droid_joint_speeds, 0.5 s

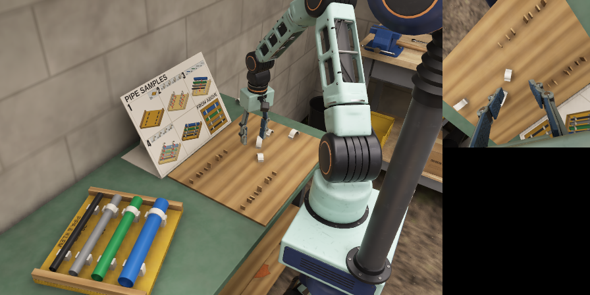R joints 55 40 18 105 -19 38 5, 397 -321 103, 0 0 -100, 52 85 0, 65. Torso joints 431. Base. Camera -70 749 943, 38 -69 -61, -87 -50 2

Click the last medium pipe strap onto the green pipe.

[0.43, 0.23, 0.09, -0.44, -0.08, 0.24, -0.79, 0.53, 0.000, 0.000, 0.000, 0.000]
